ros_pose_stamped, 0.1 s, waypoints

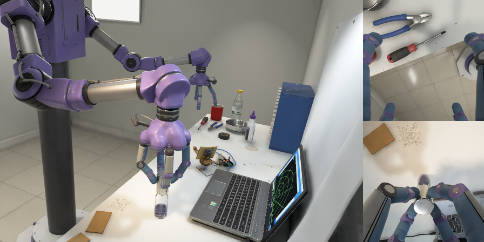R 580 -599 880, 0 0 -100, 97 22 0, 30, tips 0 -24 178, 25 0 179, 0 25 179, -25 0 179. L 736 258 892, 0 0 -100, 0 -100 0, 195, tips 0 110 179, 110 0 179, 0 -110 179, -110 0 179. Camera 592 -1235 1270, 4 95 -32, 100 -1 9
right_pose: {position: {x: 0.5800, y: -0.5994, z: 0.8796}, orientation: {x: 0.623, y: 0.782, z: 0.000, w: 0.000}}
right_gripper: {position: 0.0301}
right_thumb: {thumb_x: 0.0000, thumb_y: -0.0243, thumb_z: 0.1783}
right_index: {index_x: 0.0247, index_y: -0.0002, index_z: 0.1786}
right_middle: {middle_x: 0.0001, middle_y: 0.0254, middle_z: 0.1786}
right_ring: {ring_x: -0.0250, ring_y: 0.0002, ring_z: 0.1789}
left_pose: {position: {x: 0.7362, y: 0.2582, z: 0.8923}, orientation: {x: -1.000, y: 0.000, z: 0.000, w: 0.000}}
left_gripper: {position: 0.1954}
left_thumb: {thumb_x: 0.0000, thumb_y: 0.1098, thumb_z: 0.1788}
left_index: {index_x: 0.1099, index_y: 0.0000, index_z: 0.1788}
left_middle: {middle_x: 0.0000, middle_y: -0.1099, middle_z: 0.1788}
left_ring: {ring_x: -0.1099, ring_y: 0.0000, ring_z: 0.1788}

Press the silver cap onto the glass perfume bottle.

right_pose: {position: {x: 0.5799, y: -0.5993, z: 0.8675}, orientation: {x: 0.620, y: 0.785, z: 0.000, w: 0.000}}
right_gripper: {position: 0.0150}
right_thumb: {thumb_x: 0.0000, thumb_y: -0.0104, thumb_z: 0.1713}
right_index: {index_x: 0.0038, index_y: -0.0010, index_z: 0.1676}
right_middle: {middle_x: -0.0002, middle_y: 0.0045, middle_z: 0.1676}
right_ring: {ring_x: -0.0031, ring_y: 0.0000, ring_z: 0.1669}
left_pose: {position: {x: 0.7362, y: 0.2583, z: 0.8922}, orientation: {x: -1.000, y: 0.000, z: 0.000, w: 0.000}}
